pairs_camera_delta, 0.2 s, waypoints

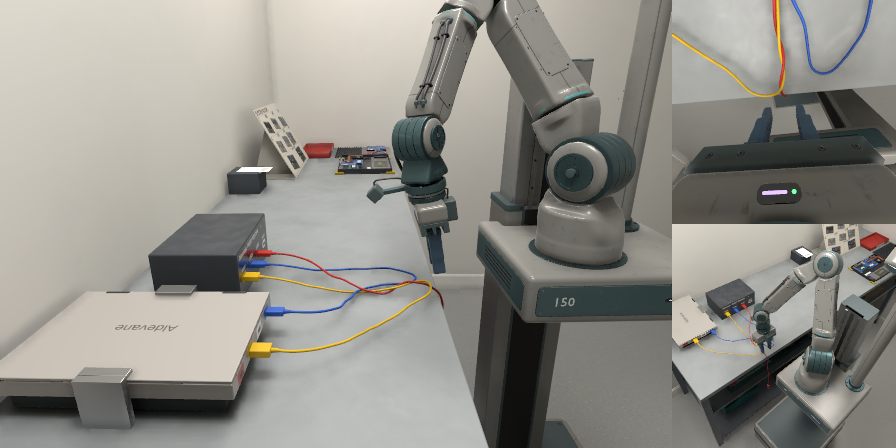R 182 67 798, 21 93 31, 6 -33 94, 34. Base. Camera 398, -3 -94 -33

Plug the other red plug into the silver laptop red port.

position x=+0 y=+9 z=+3 grip=-12 | base forward=+0 left=+0 turn_left=+0.0
